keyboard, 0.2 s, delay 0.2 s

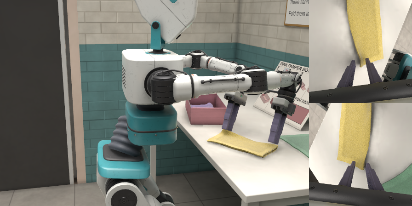R 486 499 1239, -27 92 -30, 62 40 67, 34. L 329 499 1382, -28 91 -30, -62 -40 -68, 34. Base. Camera 536, 0 27 96, 100 -1 0

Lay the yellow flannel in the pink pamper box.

R> a2 r20 s2 i5 l4 z11 L> a2 r20 s2 i5 l5 z11
